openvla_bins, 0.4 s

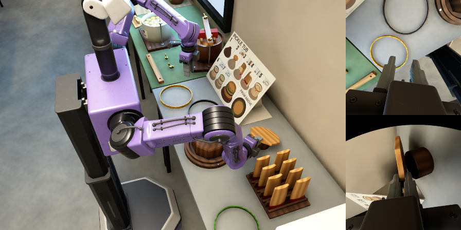R 373 110 1246, 66 -25 71, -22 84 50, 9. L 75 -203 1326, 5 68 73, -47 66 -59, 30. Base. Camera 1084, -5 -68 -73

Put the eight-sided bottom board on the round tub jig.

119 101 98 130 126 123 0 128 128 128 128 128 128 81 128 128 128
